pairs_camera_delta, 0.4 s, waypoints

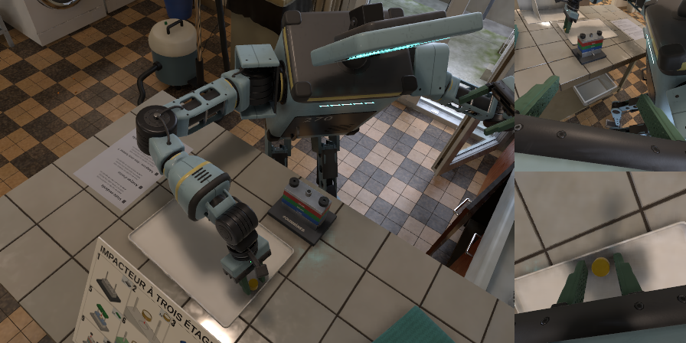R -9 275 968, 17 78 60, -73 51 -46, 38. L 564 -147 1012, -90 39 18, -20 -75 62, 110. Base. Camera 950, 6 -62 -78

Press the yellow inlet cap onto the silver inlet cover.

R: position x=+0 y=+1 z=+2 | base forward=+0 left=+0 turn_left=+0.0
